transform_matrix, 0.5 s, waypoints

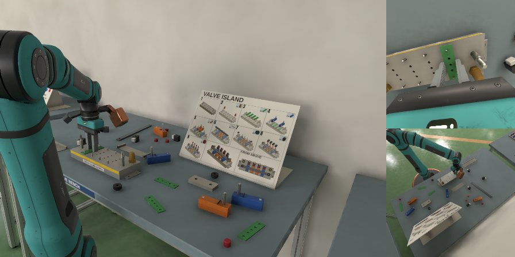R 384 189 47, 0 0 -100, 22 98 0, 25. Camera -385 -568 469, 88 37 -31, 40 -92 4
matrix: -0.976 0.219 0.001 0.384 0.219 0.976 0.004 0.189 0.000 0.004 -1.000 0.047; gripper: 0.025

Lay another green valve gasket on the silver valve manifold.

matrix: -0.970 0.244 -0.002 0.386 0.244 0.970 0.003 0.182 0.002 0.002 -1.000 0.076; gripper: 0.040
